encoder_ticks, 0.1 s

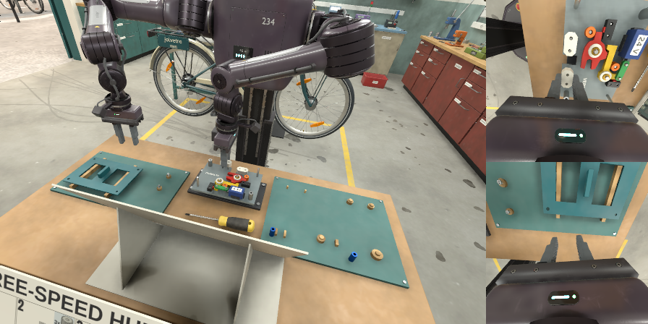R joints 111 82 -126 122 -76 -5 -61, 352 -354 95, 0 0 -100, 17 -99 0, 36. L joints 95 4 -113 112 -67 -4 106, 306 -29 63, -1 -1 -100, 100 0 -1, 21. Torso joints 807. Base. Camera 908 144 548, -78 -15 -61, -25 97 8
3315,2980,619,3440,1181,1986,1357,36,3127,2099,767,3328,1284,2005,3257,21,807,0,0,2048

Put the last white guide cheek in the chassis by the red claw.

3315,2980,619,3440,1181,1986,1357,36,3124,2096,764,3321,1286,2003,3254,16,807,0,0,2048
